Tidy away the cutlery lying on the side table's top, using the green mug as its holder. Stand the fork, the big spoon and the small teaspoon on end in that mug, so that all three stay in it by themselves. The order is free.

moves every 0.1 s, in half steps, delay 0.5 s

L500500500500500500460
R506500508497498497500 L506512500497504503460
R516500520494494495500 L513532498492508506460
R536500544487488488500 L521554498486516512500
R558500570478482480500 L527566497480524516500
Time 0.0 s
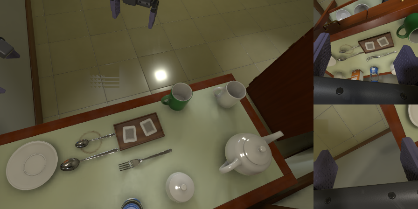C565 R414601313517599501498502400094e334526333 L493590358495599490597502475094e531560434

R575498587470478473500 L534578496474528520460
R578496593468476473500e573434572 L538586497468530520461
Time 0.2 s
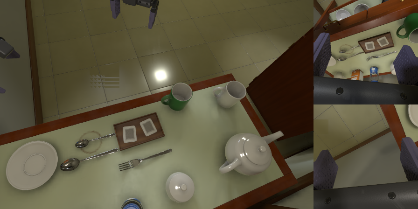C565 R415601313517599501498501400094e334526333 L493590358495599490597502475094e531560434

R576496591466478475500e589426595 L538588497467528518500
R573496589466478475500e597434610 L538586497467526516500
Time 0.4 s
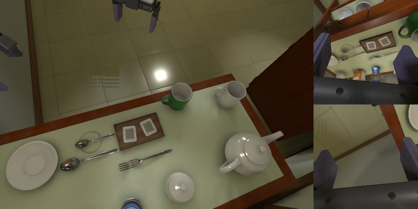C565 R418601317521598497502497400094e335524335 L495596357490598485595505469084e532564438

R560498577472482480500e582454597 L537584496467526516500
R541498556481488488500e549482553 L535580494464526516500
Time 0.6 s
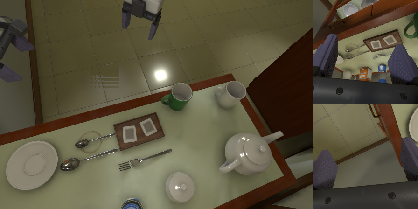C565 R423601324528596491507489401094e337522336 L498601357484597480592507461071e533567440

R524498530490494493500e520500510 L529570494468522511500
R510500509496496496500e504504496 L525558496476514508500
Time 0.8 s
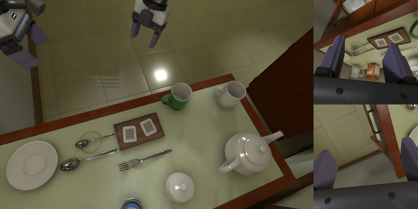C565 R432601333537591483514476404094e344516343 L502611356475593472587509451053e534572447

Re500502497 L517538496486508503500
L510520498
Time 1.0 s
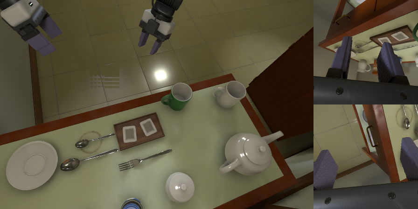C565 R439601342547585476519463409094e354508354 L505619356467587464581507442036e534576452

R500498500 L503504500
hold
